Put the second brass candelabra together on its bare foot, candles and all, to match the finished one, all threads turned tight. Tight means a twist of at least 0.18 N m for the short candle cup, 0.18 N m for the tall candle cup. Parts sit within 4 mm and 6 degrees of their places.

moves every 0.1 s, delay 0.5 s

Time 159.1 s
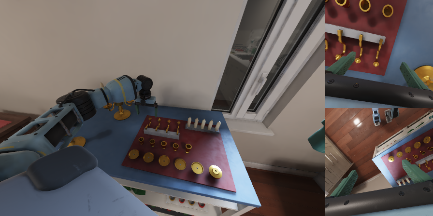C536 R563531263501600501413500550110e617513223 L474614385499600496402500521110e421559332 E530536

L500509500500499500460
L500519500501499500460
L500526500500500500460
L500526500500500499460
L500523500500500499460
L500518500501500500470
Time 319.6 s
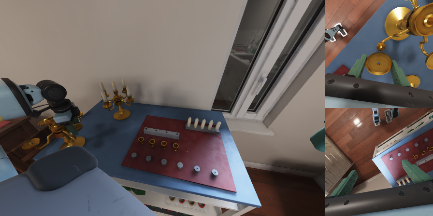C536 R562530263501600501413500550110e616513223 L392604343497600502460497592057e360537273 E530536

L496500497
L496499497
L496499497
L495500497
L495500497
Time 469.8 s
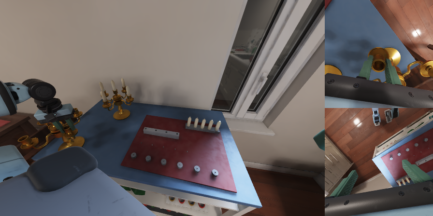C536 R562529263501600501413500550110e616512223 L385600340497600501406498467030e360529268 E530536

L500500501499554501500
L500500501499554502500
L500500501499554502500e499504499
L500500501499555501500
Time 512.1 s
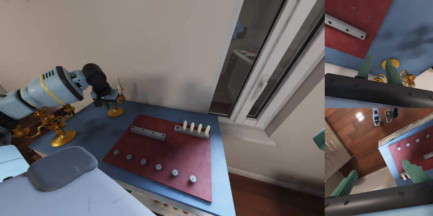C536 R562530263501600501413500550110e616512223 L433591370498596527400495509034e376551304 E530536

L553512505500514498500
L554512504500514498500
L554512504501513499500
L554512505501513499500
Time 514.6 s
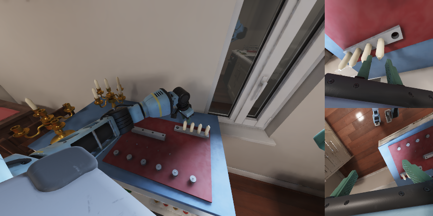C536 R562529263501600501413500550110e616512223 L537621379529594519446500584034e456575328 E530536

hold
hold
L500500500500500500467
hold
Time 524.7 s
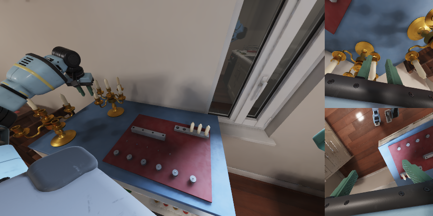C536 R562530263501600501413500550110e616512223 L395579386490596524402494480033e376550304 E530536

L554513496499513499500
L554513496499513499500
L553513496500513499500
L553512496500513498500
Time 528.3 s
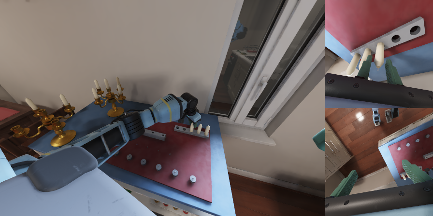C536 R562530263501600501413500550110e616512222 L549628376531594516451501587033e468577324 E530536

hold
hold
hold
hold
hold
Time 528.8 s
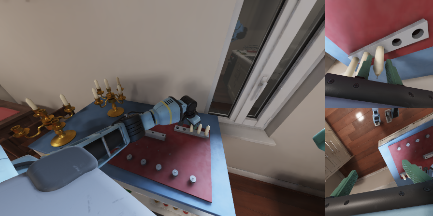C536 R562530263501600501413500550110e616512223 L549631376531594517451501587033e468579323 E530536

L500488500
L500476500
L499468500
L499467499e495484507
L499464500
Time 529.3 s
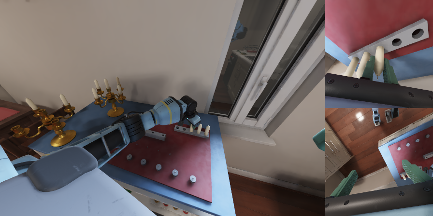C536 R562530263501600501413500550110e616512223 L549631376530594516451501587020e468579323 E530536

L498465500
L494467499500500500500
L487470499500499500500
L474476499499494501500
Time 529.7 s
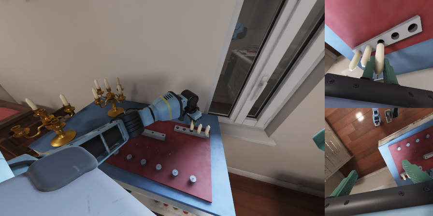C536 R562530263501600501413500550110e616512223 L549621376531594517451500587020e467576325 E530536

L462482499497489502500
L452488498496487502500
L448491498497487502500
L446493498497487502500e454501503
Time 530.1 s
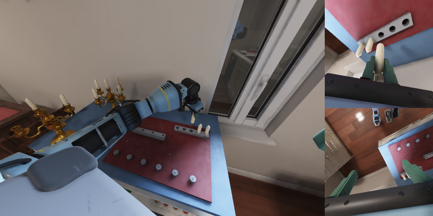C536 R562530263501600501413500550110e616512223 L546606376531594517451500587020e465569328 E530536

L446493497497487502500
L446493497497488502500
L446493498497488502500
L446492498498487502500
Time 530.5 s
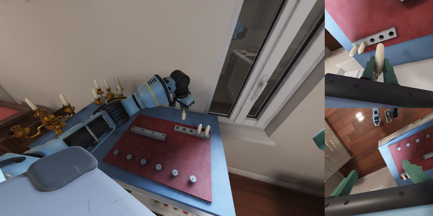C536 R562530263501600501413500550110e616512222 L529598375526595518438502578020e452568331 E530536

L447493497498486502500
L447492497498487501500
L446492498498487501500
L446492498498487502500
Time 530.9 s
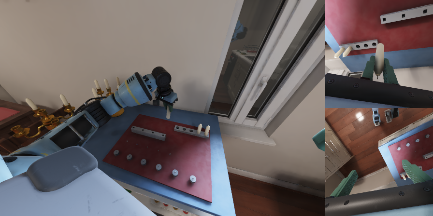C536 R562530263501600501413500550110e616512223 L506594374520596519424503565020e432569331 E530536

L447492498499487502500e461488485
L447492498499487502500e461486482
L447491498499487501500
L447491498499487501500
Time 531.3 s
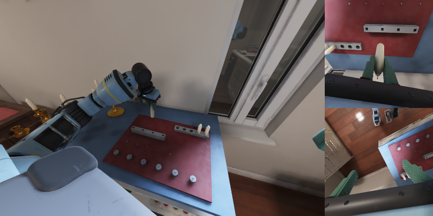C536 R562530263501600501413500550110e616512223 L482591373515597521413503548020e414568328 E530536

L447493497499487501500
L447492497500487501500
L447491498500487502500
L447491498500487502500
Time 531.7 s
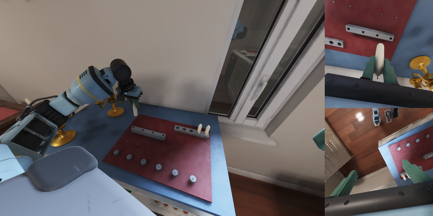C536 R562530263501600501413500550110e616512223 L459587372508597521405501530020e397563321 E530536

L447491498501487501500
L447491497501487501500
L447491497501487501500
L448492498501487501500e485479473
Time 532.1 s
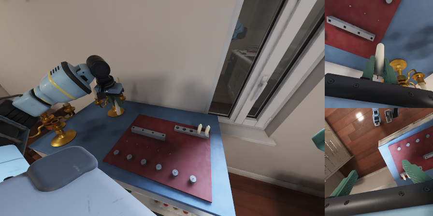C536 R562530263501600501413500550110e616512223 L435584370502598522401500510020e382556310 E530536

L447492498501487501500e488483475
L447491498501487501500
L447490498502487501500
L447492497502487501500
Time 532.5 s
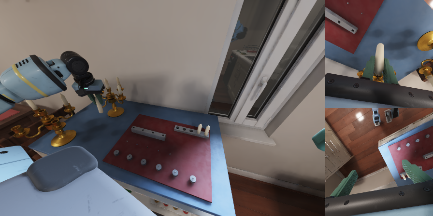C536 R562530263501600501413500550110e616512223 L412580369496597523400499490020e371546298 E530536

L447492497503487501500
L447492498503486501500
L447492498503485501500
L447494498503487501500
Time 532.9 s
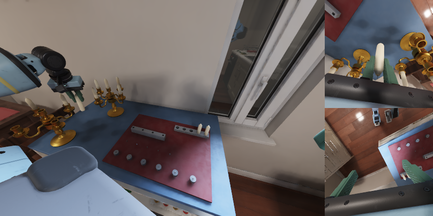C536 R562529263501600501413500550110e616512222 L389575368491597523404498471020e365537286 E530536

L447495498503489501500
L451498498503488501500
L456501498503488501500
L468506499502492501500
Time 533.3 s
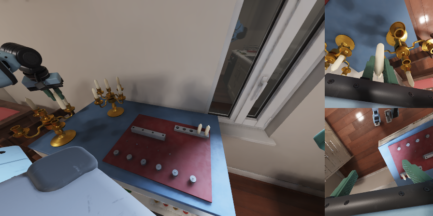C536 R562529263501600501413500550110e616512223 L365572367485596525413499452020e363531278 E530536

L481509500501497501500
L492506500
hold
L500500499
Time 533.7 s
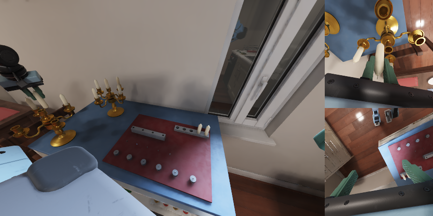C536 R562529263501600501413500550110e616512223 L343570366479594526423501436020e362530276 E530536

hold
hold
L500502500
L500504499
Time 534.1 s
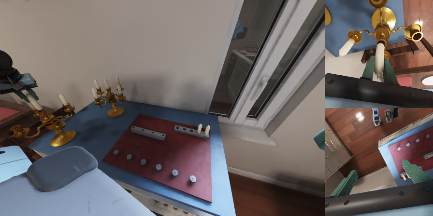C536 R562529263501600501413500550110e616512222 L335573365477594526426501433020e362531276 E530536

L500505499
L500505500
L501506500
L501506500
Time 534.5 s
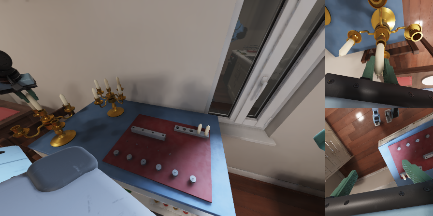C536 R562529263501600501413500550110e616512222 L335573365477594526426501433020e362531276 E530536

L500506500
L500506500
L500505500
L500505500
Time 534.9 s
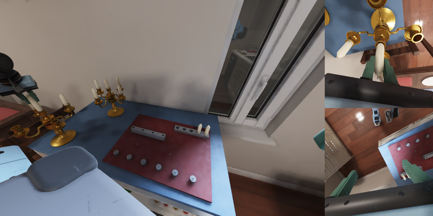C536 R562529263501600501413500550110e616512223 L335575365477594526426501433020e362531275 E530536

L500505500
L500506500
L500506500
L500505500
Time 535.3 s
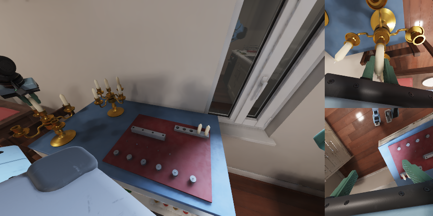C536 R562529263501600501413500550110e616512222 L335578365477594526426501433020e362531275 E530536

L501503500
hold
hold
L500502500499500500513
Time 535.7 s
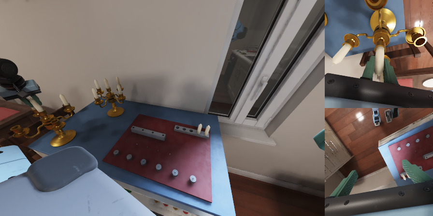C536 R562529263501600501413500550110e616512222 L335581365477594526426501433020e362531275 E530536

hold
hold
hold
L500498500
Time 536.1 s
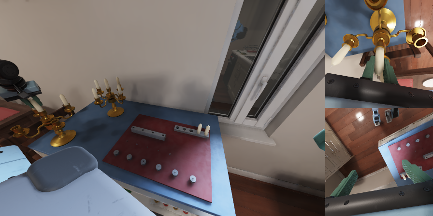C536 R562529263501600501413500550110e616512223 L335581365477594526426501432020e362531275 E530536

L500488500e499503500
L501478500e500501501
L502470500
L505469500
L518474500499503500500
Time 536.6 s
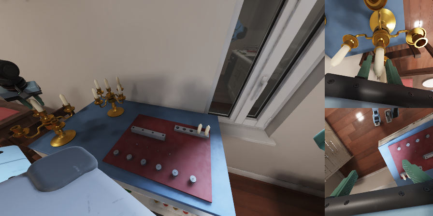C536 R562529263501600501413500550110e616512222 L335582365477594525426500432033e362531275 E530536

L532483501498507500500
L543492502498509500500
L550501502498510499500
L553506501497511499500
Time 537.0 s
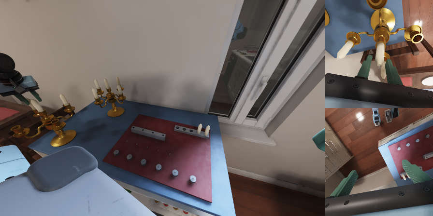C536 R562530263501600501413500550110e616512223 L336573365477594525426500433033e362531276 E530536

L552508501497512499500
L552511501497512499500
L552512502498512499500
L552512502498512499500
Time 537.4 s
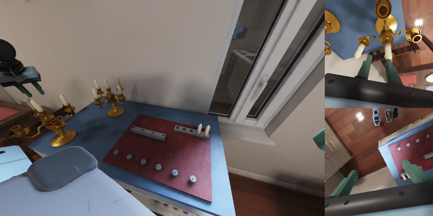C536 R562529263501600501413500550110e616512223 L348565365479594525421499439033e362530276 E530536

L551513501498511499500
L551513502498511499500
L551513502498511499500
L551513502499511499500
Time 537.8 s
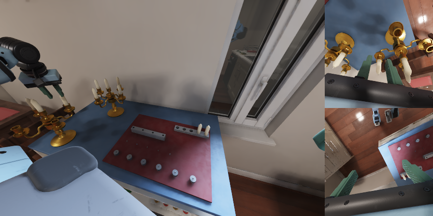C536 R562529263501600501413500550110e616512223 L371569366484596525411497454033e363531279 E530536

L551513501499511499500
L552513502499512499500
L552513502499512499500
L552512502499511499500e523526529
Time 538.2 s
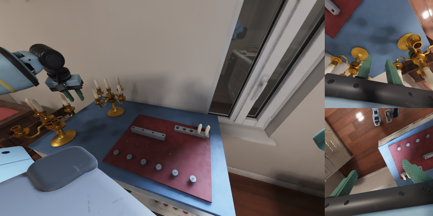C536 R562529263501600501413500550110e616512223 L394574367489596524405497470033e365536286 E530536

L551512502499511499500
L551512502500511499500
L551514501500511499500
L552513501500511499500
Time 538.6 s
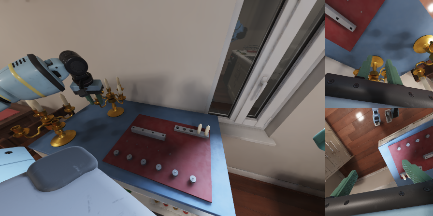C536 R562529263501600501413500550110e616512223 L417580368495597524401498487033e371546298 E530536

L552513502500512499500
L551513502500512499500
L551512502500511499500
L552512501501511499500
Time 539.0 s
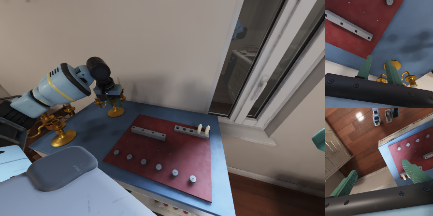C536 R562530263501600501413500550110e616512223 L440586369500597523400499504033e383558311 E530536

L552512501501511499500
L551513501501511499500e536507512
L552513502501511498500
L551512502501512498500
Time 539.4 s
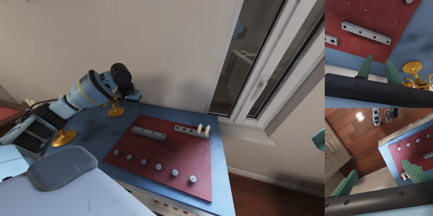C536 R562530263501600501413500550110e616512223 L463592370505597522402500522033e398566321 E530536

L551512502501512499500
L552512501502511499500
L552512501502511498500
L551512502502511498500
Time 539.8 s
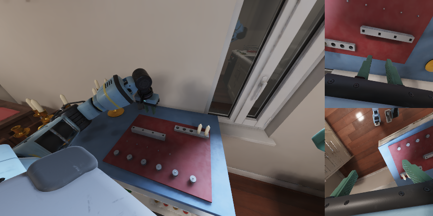C536 R562530263501600501413500550110e616512223 L485597370510597522407501538033e415571327 E530536

L551513502502511499500
L552513501502511499500
L552512501502511498500
L552512502503511498500
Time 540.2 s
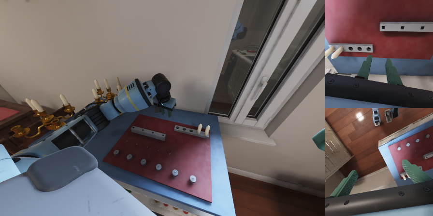C536 R562530263501600501413500550110e616512223 L508603371515597521415502553033e433574330 E530536

L550513502503511498500
L545515502503510498500
L538518501503509498500
L525520501
